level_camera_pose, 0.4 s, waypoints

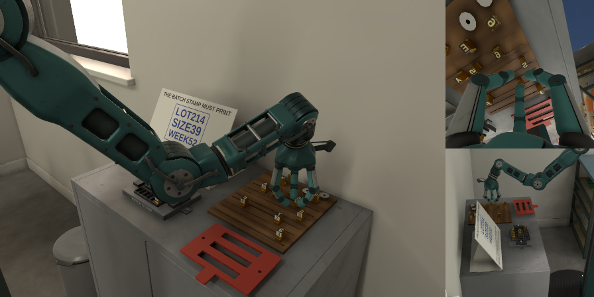R 168 457 672, 5 100 -6, -21 -5 -98, 23, tips 0 -20 152, 17 10 152, -18 10 153. Base. Camera 1426, 0 43 90, 100 0 0
R542614418505600494479495402023t500500500i500500500m500500500 B500500500

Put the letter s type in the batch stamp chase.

R548618416506600494479495402023
